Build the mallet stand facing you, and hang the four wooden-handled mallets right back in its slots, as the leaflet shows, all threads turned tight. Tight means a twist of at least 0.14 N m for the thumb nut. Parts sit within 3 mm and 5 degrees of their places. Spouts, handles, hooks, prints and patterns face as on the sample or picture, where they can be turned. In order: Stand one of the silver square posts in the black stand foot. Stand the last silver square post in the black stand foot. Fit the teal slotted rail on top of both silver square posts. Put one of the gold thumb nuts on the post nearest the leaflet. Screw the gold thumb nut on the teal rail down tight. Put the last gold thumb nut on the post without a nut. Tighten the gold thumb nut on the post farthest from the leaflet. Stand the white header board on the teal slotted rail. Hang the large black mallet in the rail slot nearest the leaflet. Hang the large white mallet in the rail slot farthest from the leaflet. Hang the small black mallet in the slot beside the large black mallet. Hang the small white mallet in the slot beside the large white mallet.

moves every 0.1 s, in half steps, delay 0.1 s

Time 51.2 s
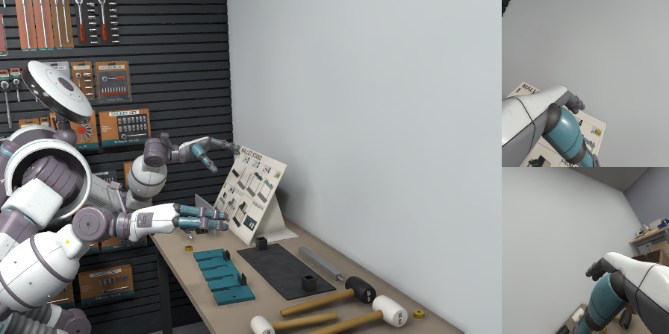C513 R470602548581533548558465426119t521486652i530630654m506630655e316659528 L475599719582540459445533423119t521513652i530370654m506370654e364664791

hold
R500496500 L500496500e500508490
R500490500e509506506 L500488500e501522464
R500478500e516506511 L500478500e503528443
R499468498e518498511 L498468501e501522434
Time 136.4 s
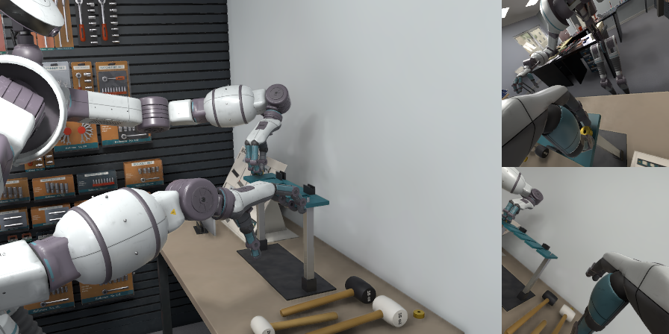C513 R511600530546582534566443548119t521486652i530630654m506630655e382585426 L504601688501600499552500586019t522464654i530424655m506425654e413557716

Li500499500m500499500
Lt500500499i500499500m500499500
Lt500503500i500496500m500496500
Lt500508500i500490500m500490500
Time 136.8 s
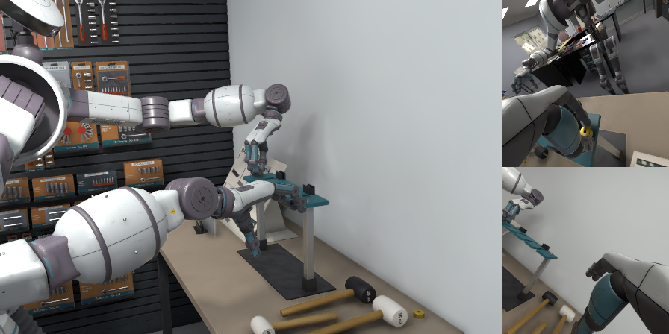C513 R511600530546582534566442548119t521486652i530630654m506630655e382585426 L504601688501600499552500586022t522465653i530422655m506423654e413557716

Li500492499m500492500
Lt500504500
Lt500499500i500499500
Li500501500
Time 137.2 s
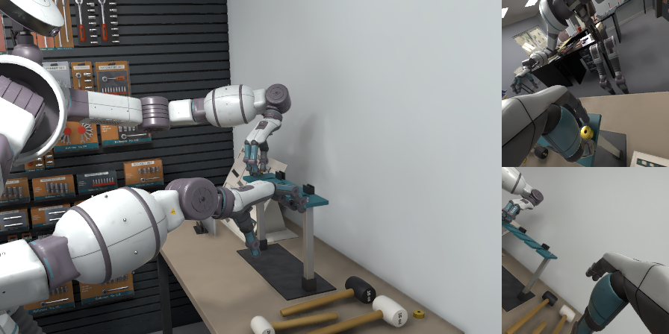C513 R511600530546582534566442548119t521486652i530630654m506630655e382585426 L504601688501600499552500586035t522470653i530415654m506414654e413557715

hold
Lt499499500
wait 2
L500500500500492500500
L501500502500466500500
L500500503500436500500e450514540
L498500504500410500500
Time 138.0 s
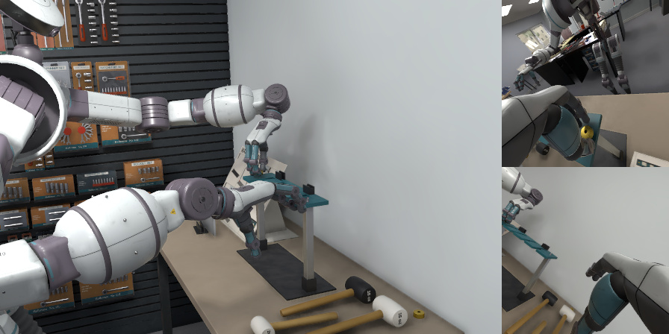C513 R511600530546582534566442548119t521486652i530630654m506630655e382585426 L504601688500600500544500590034t521470653i530415654m506414654e411558717

L498498504499396498500
L498500501499390498500e393520567
L498498501498390497500
L499496498499396496500
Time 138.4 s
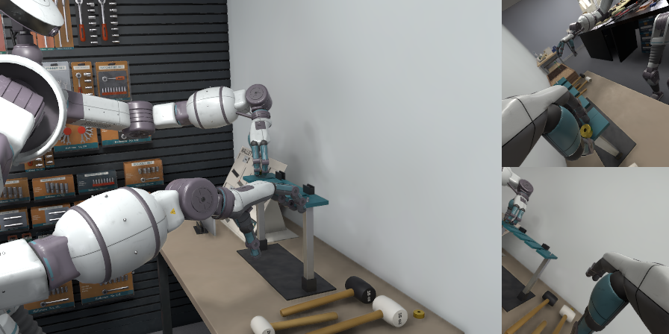C513 R511600530546582534566442548119t521486652i530630654m506630655e382585426 L504601689499600501470499595034t521469653i530415654m506414654e390562731

L499500498499404496500
L500500497498410497500e434490532
L499500498498414497500e447498522
L499498498499416496500
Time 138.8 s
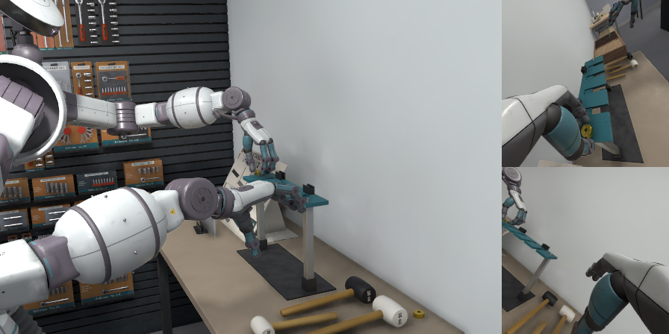C513 R511600530547582534566442548119t521486652i530630654m506630655e382585426 L504601689499600500418499557034t521469653i530415654m506414654e377561738

L498502497500416497500
L500498497500416497500
L500500497500414497500
L503502498500410497500
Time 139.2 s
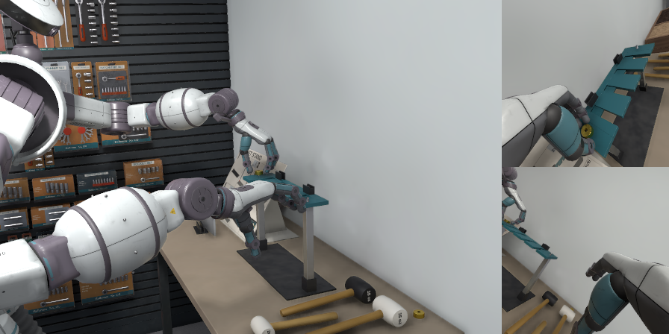C513 R511600530547582534566442548119t521486652i530630654m506630655e382585426 L504601689499600499400499504034t521469653i530415654m506414654e375563738

L503500498502404499500e548518474
L503500498502398499500
L503498498503392500500e584518453
L500502497501388502500
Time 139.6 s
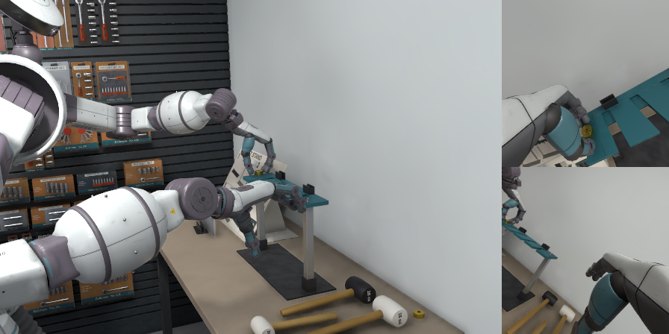C513 R511600530546582534566442548119t521486652i530630654m506630655e382585426 L504602689500600499414499449034t521469653i530415654m506414654e382566734

L502498499501392502500t500497500i500501500m500502500e597514436
L500500497502410503500t500494500i500505500m500506500e582490449
L503498498504430502500i500508500m500509500e567450470
L500498500504452502500t500495500i500504500m500505500e547428490
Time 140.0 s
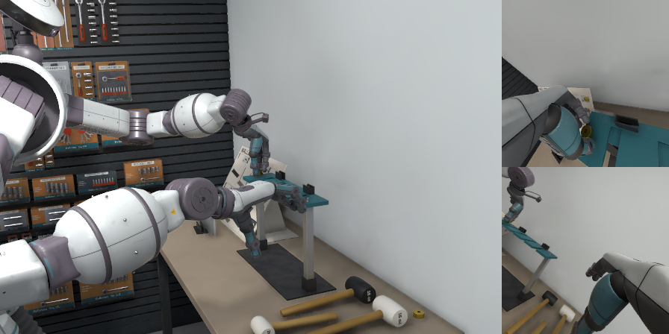C513 R511600530546582534566443548119t521486652i530630654m506630655e382585426 L504602688500600498474498404028t521466653i530418654m506418655e401566722

L500498500504474502500t500495500i500504500m500505500
L498500501t500499500i499500500m500501500
Lt500496498i500503499m500501499
Lt501493498i500506499m500502499
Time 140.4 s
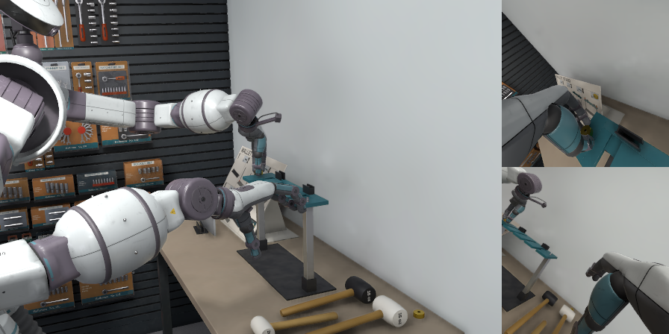C513 R511600530546582534566443548119t521486652i530630654m506630655e382585426 L504602688500600500490500400021t521463654i530421655m506423655e405560721

L500500500498504501500t501490497i500507498e498490507
L500500500500526500500e482460526
L500500500500556500500t501490497i499507498m500503499e458452544
L497500500500586500500t501489497
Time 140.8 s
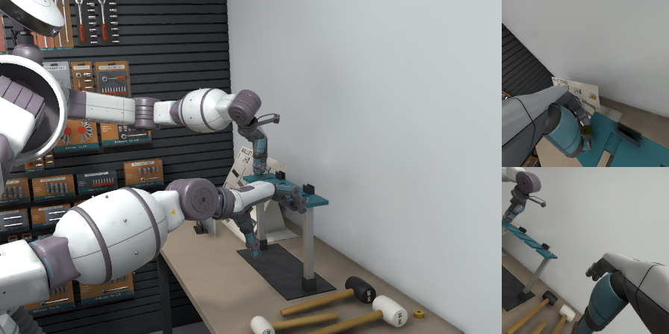C513 R511600530547582534566442548119t521486652i530630654m506630655e382585426 L505602688499600500473500404018t522462653i530422654m506423654e402554726

L496502498497604500500t501488497i499509498m500504499
L496500501497612500500
L497500502499614498500i500510497
L498500501499608498500t500488497
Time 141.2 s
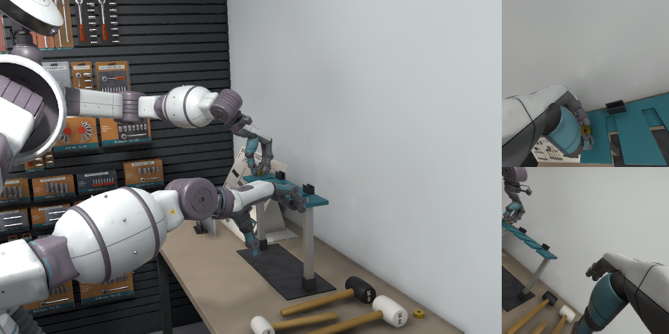C513 R511600530547582534566442548119t521486652i530630654m506630655e382585426 L504602688498600500421499438018t522461653i530422655m505424654e389552734

L498500501497598500500
L498500501497590500500e454488522
L500500503496584498500
L500500503496580498500
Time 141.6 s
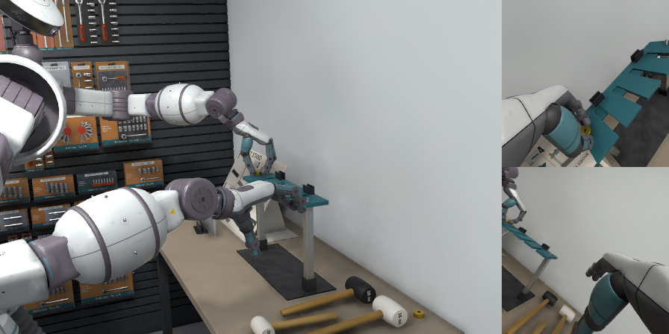C513 R511600530546582534566442548119t521486652i530630654m506630655e382585426 L504602688499600501400499500018t522462653i530423654m505424654e377550740

L501500502497576500500
L501500502498576501500
L501500502498576501500
L501500502498580501500e537510483
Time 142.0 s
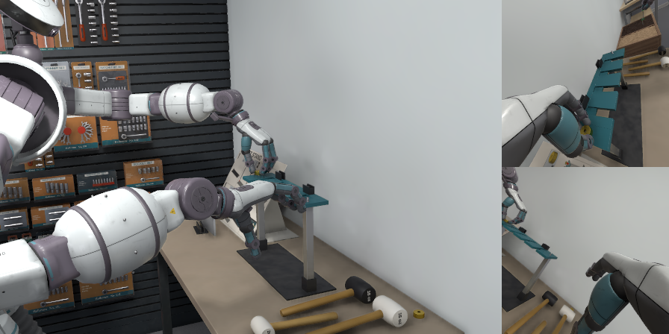C513 R511600530547582534566442548119t521486652i530630654m506630655e382585426 L504601689500600501417499556018t522462653i530423654m505424654e377550740

L501500502498584501500e551502478
L503500500498588501500
L504500502498596501500
L503502500500606503500e599504442
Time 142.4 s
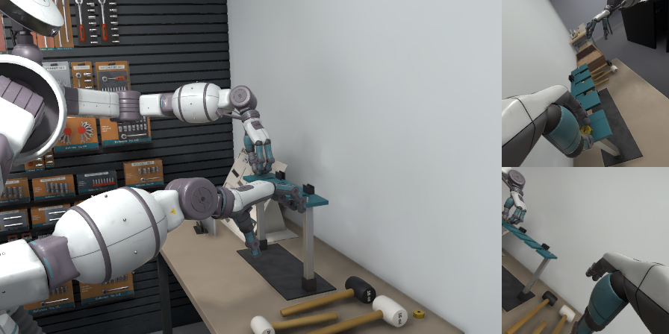C513 R511600530547582534566442548119t521486652i530630654m506630655e382585426 L504601689501600500455500589018t521462653i530423654m505424654e385551737

L503500500501612502500
L504500499501614502500t500489497i499507498
L503500498500604503500t500495499i500503499m500501499e601482425
L502500499501588504500t500501500i500499500m500499500
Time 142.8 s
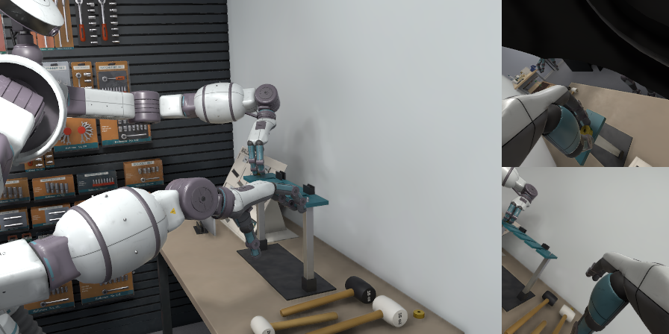C513 R511600530546582534566443548119t521486652i530630654m506630655e382585426 L505601689502600499536501593018t521462653i530423654m505424654e408551721

L500498500502556503500
L500500500502526503500t500501500m500499500
Lt500501500i500499500m500499500
Lt500502500i500498500m500497500
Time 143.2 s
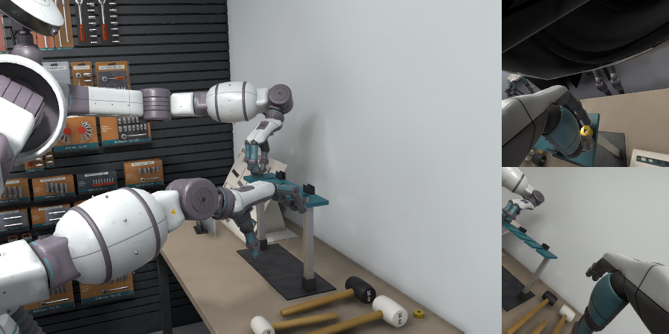C513 R511600530546582534566443548119t521486652i530630654m506630655e382585426 L505601689500600499558501581021t521464653i530421655m505423654e415549715

Lt500506500i500494500m500493500
Li500494500m500493500
L502500499502486499500i500496500
L500500500502458499500t500501500
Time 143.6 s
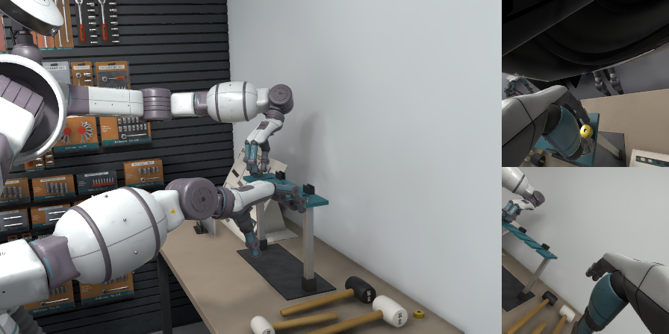C513 R511600530546582534566442548119t521486652i530630654m506630655e382585426 L505601689500600500556500583033t521469653i530415655m505416654e415549716

L497500502500428500500e438512554
L496500501499404498500
L497500502499392498500e396510575
L497498500498388497500
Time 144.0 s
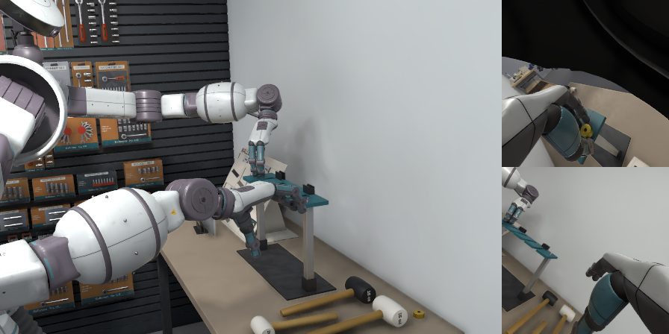C513 R511600530546582534566442548119t521486652i530630654m506630655e382585426 L505602689499600501500499600034t521469653i530415655m505415654e400551727

L497496500498392497500
L498500497498400497500e404482556
L499498498499408496500
L499498498499416496500e436466535
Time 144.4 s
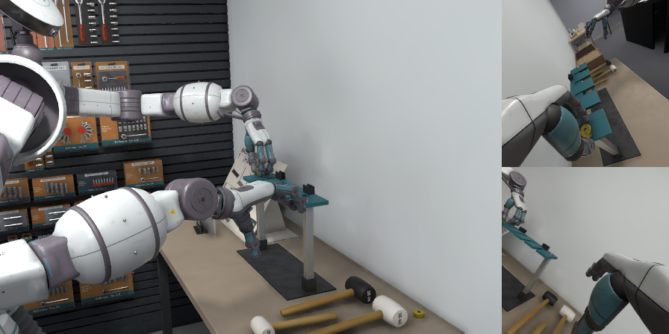C513 R511600530547582534566442548119t521486652i530630654m506630655e382585426 L504601689498600501436498577034t521469653i530415655m505415654e383548738

L498500497499422496500
L499500498499426496500e463472517
L499500498499428496500e477470512
L500498497499430498500
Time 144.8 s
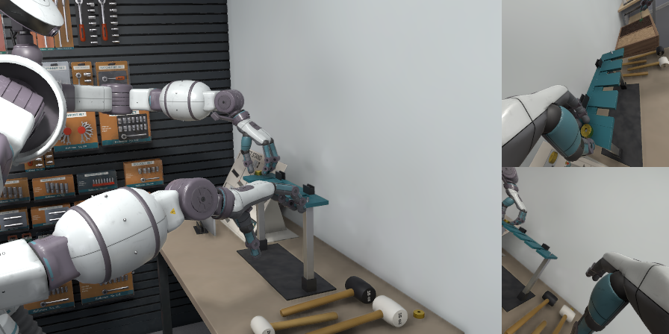C513 R511600530547582534566442548119t521486652i530630654m506630655e382585426 L504601689499600500406499534034t521469653i530415655m505415654e375542742

L500500497499430498500
L500500497500426497500e512496496
L502500499502420499500
L502498499502412499500
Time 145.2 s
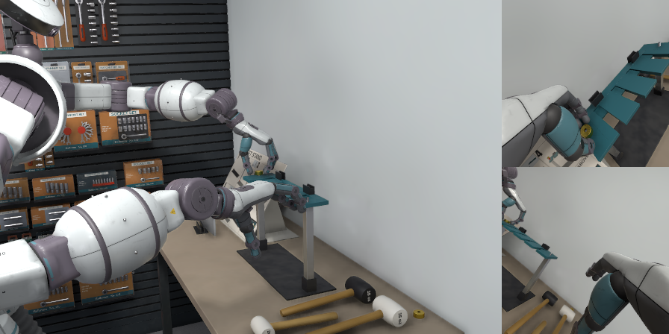C513 R511600530546582534566442548119t521486652i530630654m506630655e382585426 L504602689499600499401499484034t521469653i530415655m505415654e377541741

L502500499502402499500e563508471
L503500498503394500500
L503498498503390500500e596508449
L503500498503392500500t500497500i500502500m500502500
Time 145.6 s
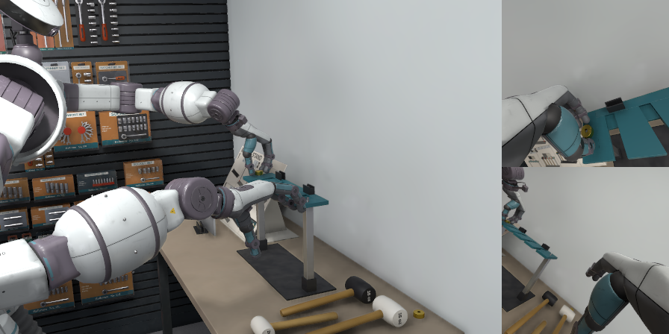C513 R511600530546582534566443548119t521486652i530630654m506630655e382585426 L504602689500600498435499424034t521469653i530415655m505415654e391544735

L502500499504404502500t500495500i500506500m500505500e587512443
L500500497502426503500t500495500i500509500
L499498498502458503500t500496500i500505500m500505500
Lt500496500i500505500m500505500
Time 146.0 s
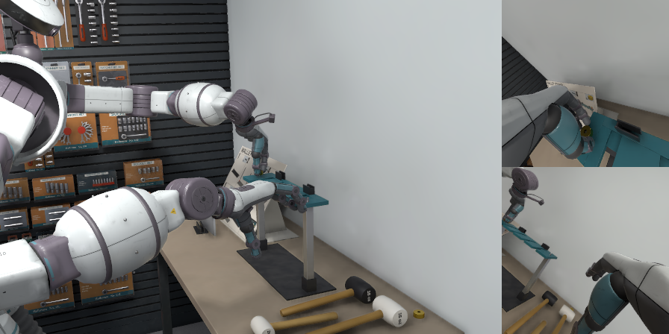C513 R511600530546582534566443548119t521486652i530630654m506630655e382585426 L504602688500600499481499402023t521464653i530422655m505420654e403546726

Li499500500m500505500
Lt500498499i500503499m500500499
Lt500495498i500505498m501499499
L500500500500510500500t501493498i500507498m501500499
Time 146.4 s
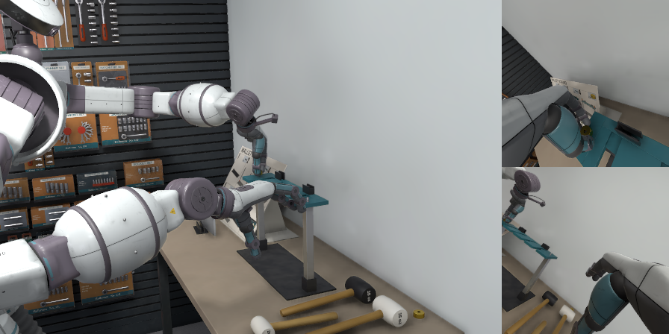C513 R511600530546582534566442548119t521486652i530630654m506630655e382585426 L504602689500600499482499402020t521463653i530423654m506423654e404546726

L500500500500536500500t501492498
L498498501500566500500e447482539
L497498502500590500500t501491498i499507498m500502500
L497498502500604500500t501490498i499508498e410482557
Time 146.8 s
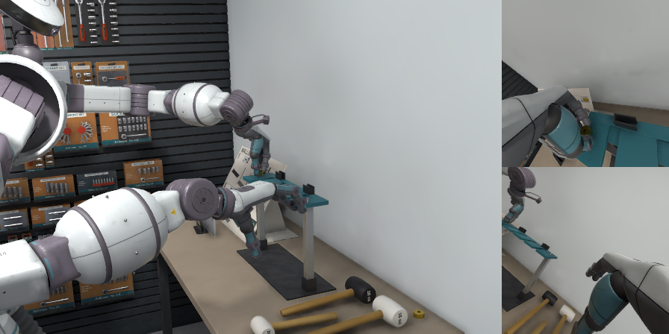C513 R511600530546582534566442548119t521486652i530630654m506630655e382585426 L505602689499600500454499411019t522462653i530423654m506423654e399545729

L497500502499610498500t501489497i500509497m500502499
L498500501497608500500t501488497i500510497m500502499e412488545
L498500501497600500500t501487497i500511497m500503499e429478535
L500498503496592498500
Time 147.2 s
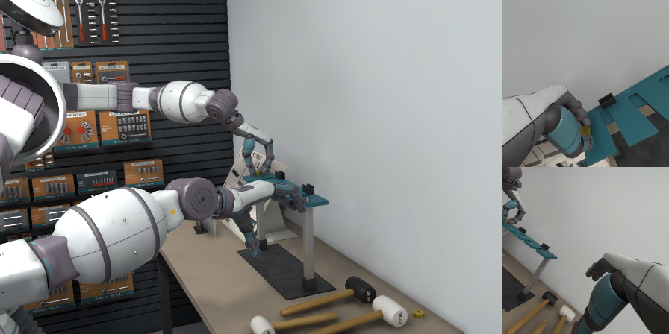C513 R511600530547582534566442548119t521486652i530630654m506630655e382585426 L504602689498600501404499472018t522462653i530424654m506424653e380541740

L500498503496582498500e462484516
L500498503497576500500
L500498503497572500500
L501502502497572500500
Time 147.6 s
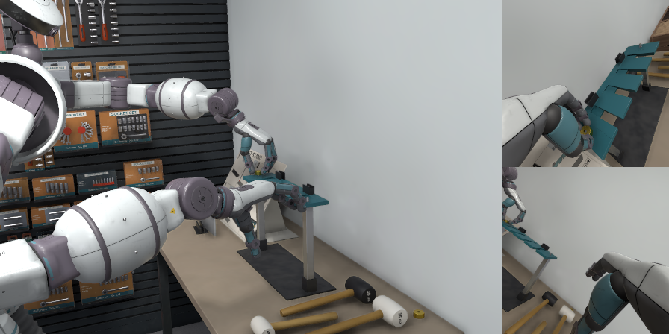C513 R511600530546582534566442548119t521486652i530630654m506630655e382585426 L504602689499600501403499526017t522462653i530424655m506424654e375539742

L501500502497572500500
L501500502498572501500e526516488
L501500502498574501500e538510484
L501500502498580501500
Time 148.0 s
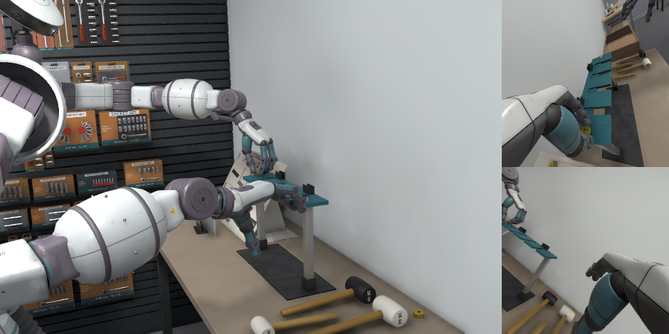C513 R511600530547582534566442548119t521486652i530630654m506630655e382585426 L504602689500600501427500569017t522462653i530424655m506424654e380541740

L501500502498584501500
L503500500500594503500e581518455
L503500500500604503500
L504500499500610503500
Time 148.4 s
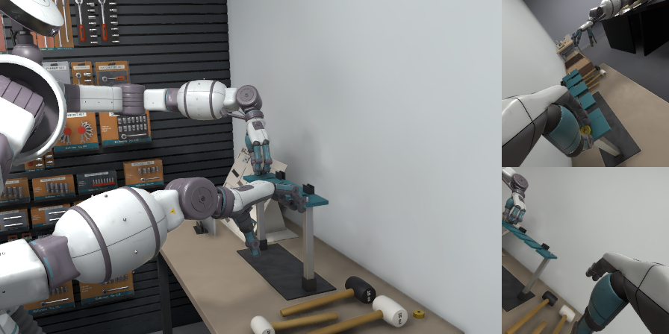C513 R511600530547582534566442548119t521486652i530630654m506630655e382585426 L504601690501600500482500598017t522462653i530424655m506424654e394545732

L503500498500610503500t501490497i499508497e610494423
L503500498501600502500t500496499i500503499m500501500
L502498499502584503500t500501500i500499500m500499500
L500500497502552503500
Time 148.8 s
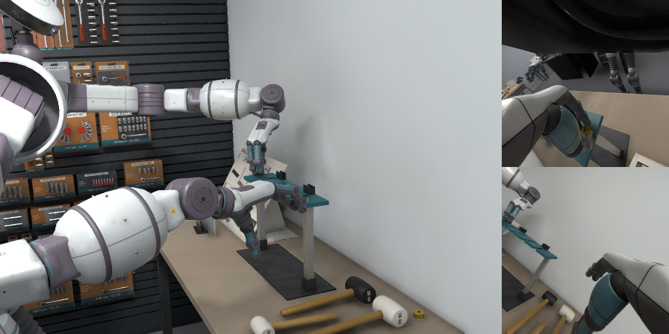C513 R511600530546582534566443548119t521486652i530630654m506630655e382585426 L505601689502600499542501591018t522462653i530423655m506424654e408545722

Lt500501500i500499500m500499500
L498500501i500499500m500498500
Lt500502500i500497500m500497500
Lt500506500i500492500m500493500
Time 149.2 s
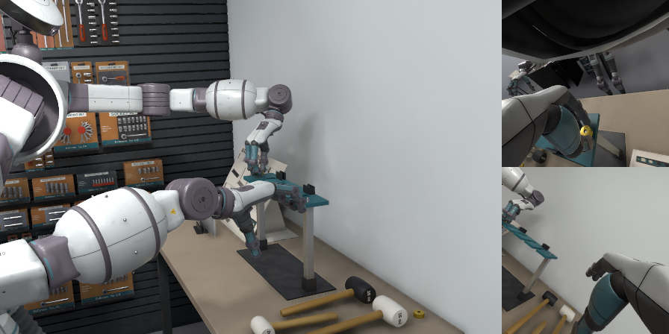C513 R511600530546582534566442548119t521486652i530630654m506630655e382585426 L505601689501600499556500583023t522464653i530421655m506422654e414544717

Li500494500
L502500499500482500500t500504500m500495501
L500500500500454500500e465502533
L497500502500426500500
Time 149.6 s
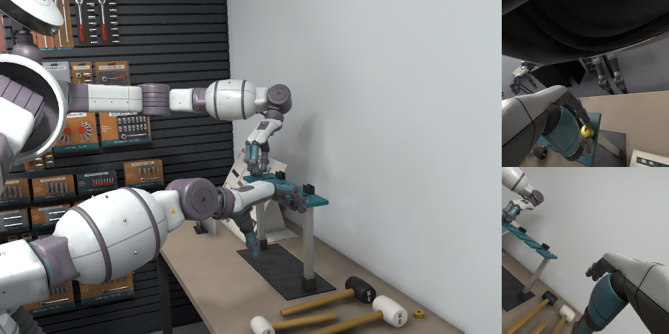C513 R511600530546582534566442548119t521486652i530630654m506630655e382585426 L505601689500600500549500587034t522469653i530415655m506416654e414544717

L495500504500404500500e411504571
L495498504499392498500
L496498501498388497500e388496573
L499498498499394496500e396480562
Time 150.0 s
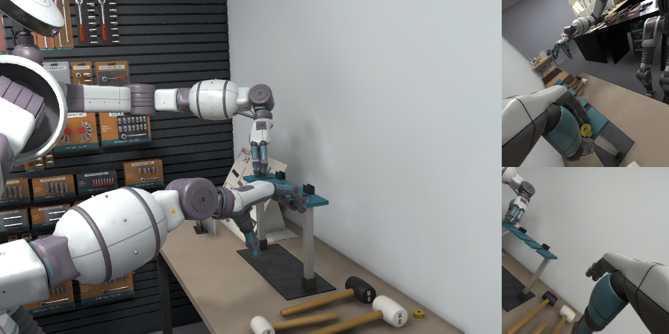C513 R511600530546582534566442548119t521486652i530630654m506630655e382585426 L505602689499600501477499597034t522469653i530415655m506415655e394545733

L498498497498402497500e411466548
L498500497498412497500
L499500498498420497500
L499502498499428496500e458468521
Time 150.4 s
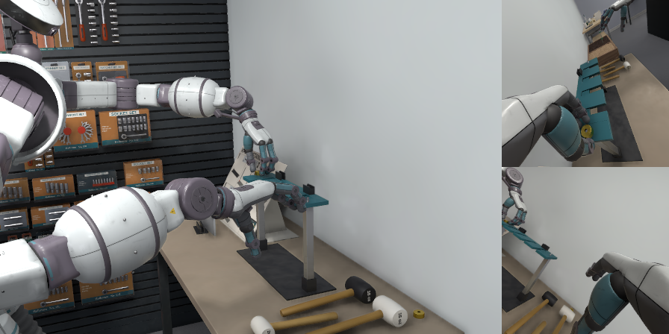C513 R511600530546582534566442548119t521486652i530630654m506630655e382585426 L504602689498600501424498565034t522469653i530415655m506415655e380538740

L499500498499432496500
L499498498500432497500e477488509
L499500498499430498500
L500498500500430497500
